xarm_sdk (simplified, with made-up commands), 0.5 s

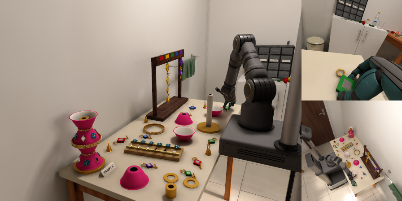R 258 -451 12, 38 -27 -89, -56 -83 2, 20, tips 14 15 105, 13 58 105, 6 37 61. Base. Camera 17 1027 537, 46 -83 -31, -88 -47 -3
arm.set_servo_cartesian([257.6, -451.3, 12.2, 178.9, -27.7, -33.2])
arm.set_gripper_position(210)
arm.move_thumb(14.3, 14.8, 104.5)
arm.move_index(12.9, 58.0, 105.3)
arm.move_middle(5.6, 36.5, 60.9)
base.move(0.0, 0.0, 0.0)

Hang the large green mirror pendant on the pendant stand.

arm.set_servo_cartesian([278.1, -449.7, 53.4, 166.8, -35.0, -29.1])
arm.set_gripper_position(44)
arm.move_thumb(14.1, 22.7, 103.4)
arm.move_index(13.6, 52.3, 104.2)
arm.move_middle(5.6, 36.6, 55.1)
base.move(0.0, -0.1, 0.0)
